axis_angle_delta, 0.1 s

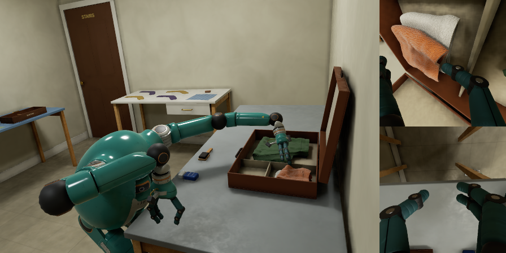R 431 -254 930, 0 -1 -100, -100 -8 0, 47, tips 0 -33 145, 12 31 147, -12 32 147. L 719 383 869, 38 -54 -75, 5 82 -57, 84, tips 0 7 144, 12 -94 136, -12 -94 136. Base. Camera 916 -888 1506, -47 82 -31, 88 46 -10

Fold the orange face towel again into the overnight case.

right position: 0.0 0.0 0.0; gripper: 4.7; thumb: 0.0 0.0 0.0; index: 0.0 0.0 0.0; middle: 0.0 0.0 0.0
left position: -0.1 -1.2 -0.5; gripper: 8.4; thumb: 0.0 0.0 0.0; index: 0.0 0.0 0.0; middle: 0.0 0.0 -0.1
base: 0.0 0.0 0.0
